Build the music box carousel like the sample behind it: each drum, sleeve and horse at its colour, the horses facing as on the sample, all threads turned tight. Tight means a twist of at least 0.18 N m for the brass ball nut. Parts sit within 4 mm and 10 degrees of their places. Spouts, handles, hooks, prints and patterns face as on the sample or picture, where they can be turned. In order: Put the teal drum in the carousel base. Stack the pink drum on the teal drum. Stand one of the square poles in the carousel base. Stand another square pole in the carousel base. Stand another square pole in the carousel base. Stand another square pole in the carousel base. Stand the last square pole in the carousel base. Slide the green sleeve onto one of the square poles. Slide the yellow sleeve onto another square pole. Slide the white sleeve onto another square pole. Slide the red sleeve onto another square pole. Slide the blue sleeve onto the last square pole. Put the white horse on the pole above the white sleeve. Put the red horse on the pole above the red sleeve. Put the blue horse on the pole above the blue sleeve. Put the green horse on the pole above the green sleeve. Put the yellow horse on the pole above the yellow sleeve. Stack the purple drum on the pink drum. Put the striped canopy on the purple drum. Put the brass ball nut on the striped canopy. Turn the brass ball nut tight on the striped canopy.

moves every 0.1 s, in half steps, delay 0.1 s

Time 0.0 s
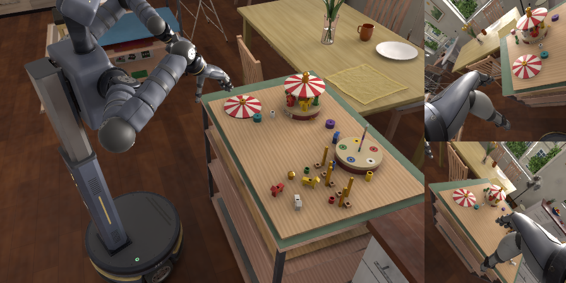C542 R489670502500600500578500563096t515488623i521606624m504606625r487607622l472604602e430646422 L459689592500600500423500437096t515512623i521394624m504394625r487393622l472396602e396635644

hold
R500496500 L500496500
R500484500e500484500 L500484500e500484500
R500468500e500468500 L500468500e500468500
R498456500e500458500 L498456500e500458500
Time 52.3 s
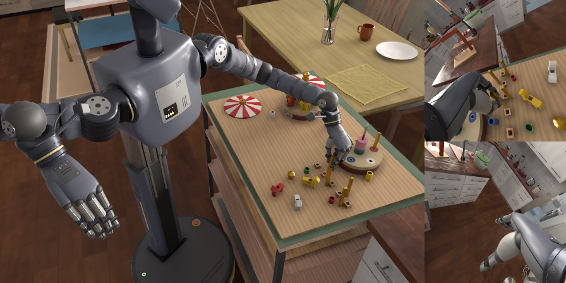C542 R432643359500600500577500436096t515488623i521606624m504606625r487607622l472604602e342618403 L597728475486598490440499580000t515464624i516444626m507456567r490459560l479460554e541686562

L543430550500468500500
L553432561500470500500
L558438566500472500500
L561444569500472500500
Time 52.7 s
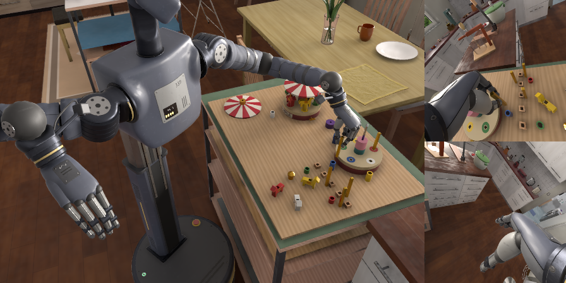C542 R432643359500600500577500436096t515488623i521606624m504606625r487607622l472604602e342618403 L608713487489598487423500564000t515464624i516444626m507456566r490459560l479460554e542678568

L565454572500472500500
L566466574500470500500
L569484577500468500500
L568506575502466500500
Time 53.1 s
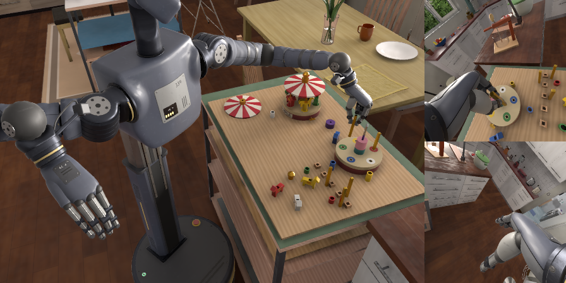C542 R432643359500600500577500436096t515488623i521606624m504606625r487607622l472604602e342618403 L622704503492598484411500546000t515464624i516444626m507456566r490459560l479460554e543672571

L558540564502466499500
L546570548500468498500
L526586529500474500500
L509582513500480498500
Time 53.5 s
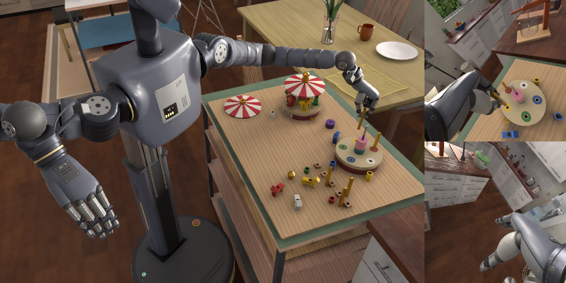C542 R432643359500600500577500436096t515488623i521606624m504606625r487607622l472604602e342618403 L633712515495598483403499525000t515464624i516444626m507456566r490459560l479460554e543675569

L501562502502488499500
L500538498
L499518498
hold
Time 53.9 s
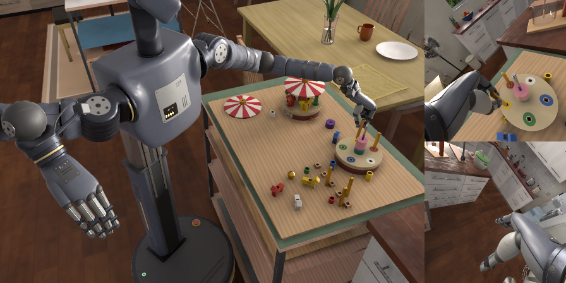C542 R432643359500600500577500436096t515488623i521606624m504606625r487607622l472604602e342618403 L635726516497599483401499515000t515464624i516444626m507456566r490459560l479460554e541681566

hold
hold
L500502500499496498500
L500506502497492495500
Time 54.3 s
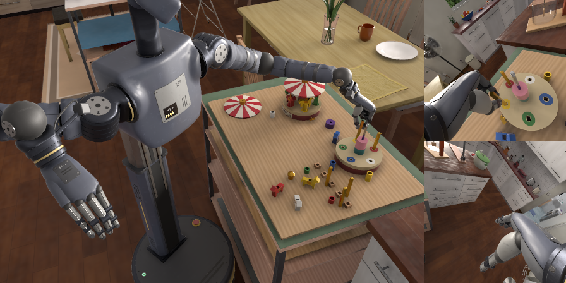C542 R432643359500600500577500436096t515488623i521606624m504606625r487607622l472604602e342618403 L634726516497599483401500515000t515464624i516444626m507456566r490459560l479460554e541681566

L500508502497494497500
L500510500
L500512498
L500516498
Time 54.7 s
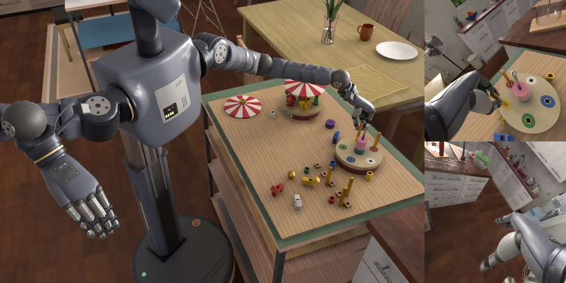C542 R432643359500600500577500436096t515488623i521606624m504606625r487607622l472604602e342618403 L635728516500598481401502511000t515464624i516444626m507456566r490459560l479460554e540683566

L500516500
L500512500
L498506500
L500502500
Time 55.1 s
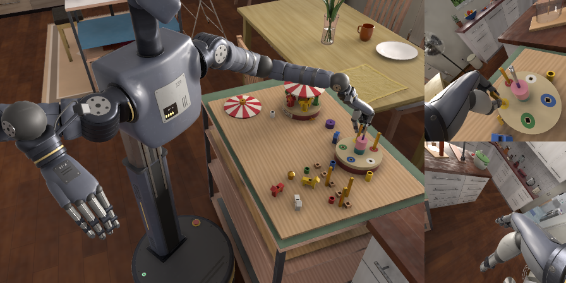C542 R432643359500600500577500436096t515488623i521606624m504606625r487607622l472604602e342618403 L635732516500598481401502512000t515464624i516444626m507456566r490459560l479460554e539684566

hold
L500500500
Lt501495499i501506498
Lt500498500i500502500
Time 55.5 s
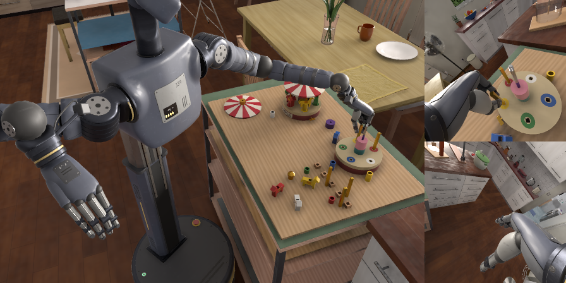C542 R432643359500600500577500436096t515488623i521606624m504606625r487607622l472604602e342618403 L635732516500598481401502512000t515464624i516444626m507456566r490459560l479460554e539684565

L500498500t500501500i500499500
L500496500t500502500i500498500
L500492500t500503499i500497499
L500480500t500504500i499496500
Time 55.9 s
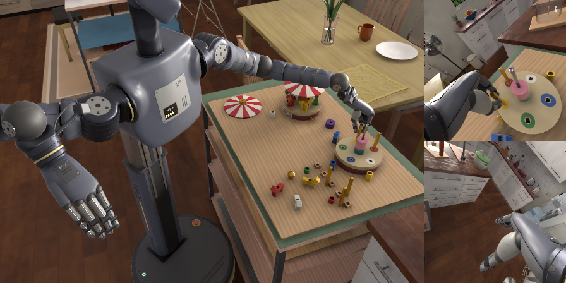C542 R432643359500600500577500436096t515488623i521606624m504606625r487607622l472604602e342618403 L635731516500598481401502512002t515467625i516442626m507456566r490459560l479460554e539684566

L498460500t500511500i499487500m500500502r500500502l500500502
L498430500500506500500t500511500i499487500r500500503
L497408495500514500500t500507500m500500502r500500503
L487404484500524500500m500500502l500500502
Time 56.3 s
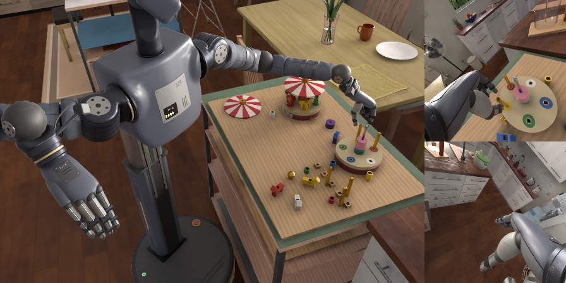C542 R432643359500600500577500436096t515488623i521606624m504606625r487607622l472604602e342618403 L634717516499598482401502516020t515478624i515429626m507456568r490459562l478460556e541678569

L475412469500532500500m500500502r500500502
L463432452501536502500m499500505r500500502l500500502
L453454439501536502500r500500502
L443482430500536500500m500500502
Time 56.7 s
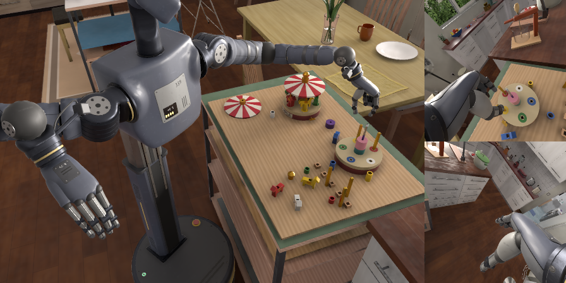C542 R432643359500600500577500436096t515488623i521606624m504606625r487607622l472604602e342618403 L626702506494598483409501541021t515478625i515427626m506457573r490459565l478460558e544671570

L437502422500536500500m500500501r500501501
L435518420500534502500l501501501
L437528422500534502500
L438540425500534502500
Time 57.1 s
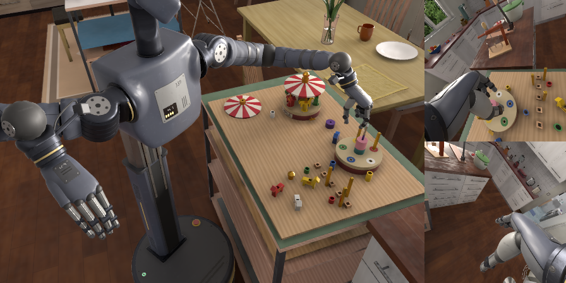C542 R432643359500600500577500436096t515488623i521606624m504606625r487607622l472604602e342618403 L612705489490598486423501564021t515478625i515427626m506457574r490460566l479461559e544675568

L440546425500532500500
L444552428500532500500
L449556434500534500500
L456558446500536502500
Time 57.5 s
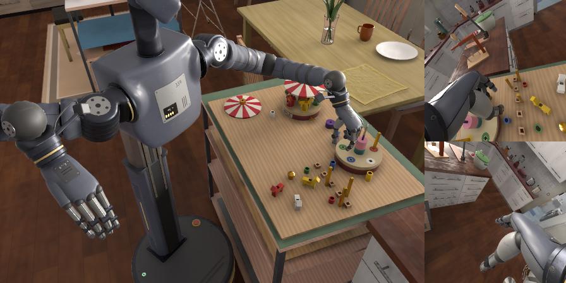C542 R432643359500600500577500436096t515488623i521606624m504606625r487607622l472604602e342618403 L601714475487599489439500579021t515478625i515427626m506457574r490460566l479461559e545680563

L465554458500536502500
L480542474500528500500
L491530487500520500500
L497514497500512500500
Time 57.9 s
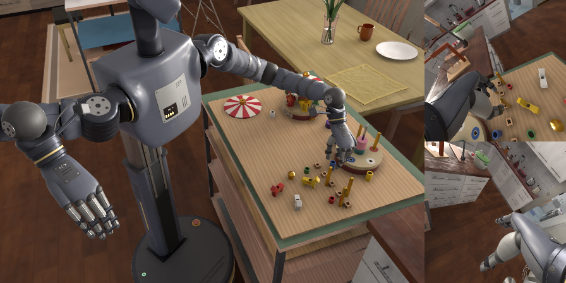C542 R432643359500600500577500436096t515488623i521606624m504606625r487607622l472604602e342618403 L594726467484599494460500592021t515478625i515427626m506457574r490460566l479461559e545687555

hold
hold
L500500500
L500502500t500495500i500506500
L500510500t500494500i500507500
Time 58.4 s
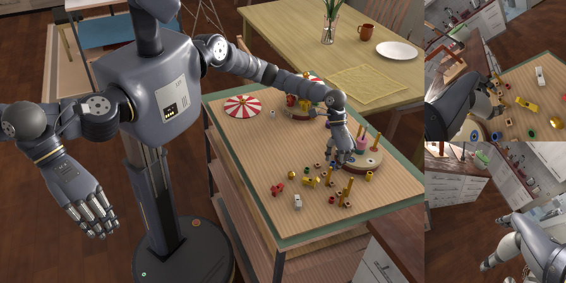C542 R432643359500600500577500436096t515488623i521606624m504606625r487607622l472604602e342618403 L594726467484598494462500593021t515478625i515427626m506457574r490460566l479461559e545687555

L502520500t500494500i500507500
L500532500t500495500i500508500
L500538500t500495500i500508500
L500538500t500495500i501508500
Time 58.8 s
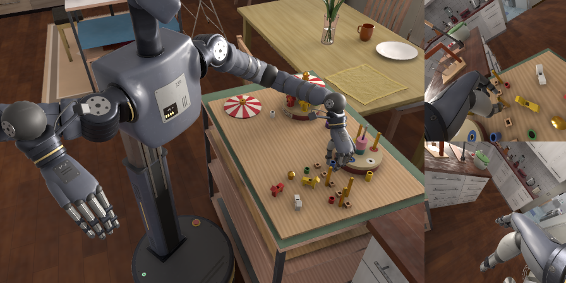C542 R432643359500600500577500436096t515488623i521606624m504606625r487607622l472604602e342618403 L594730467484598494462500593010t515471625i515436626m506457574r490460566l479461559e544688554

L500536500t500495500i501508500
L500528502t500495500i501508499
L500516500t500495500
L500510500t500496498i501506498
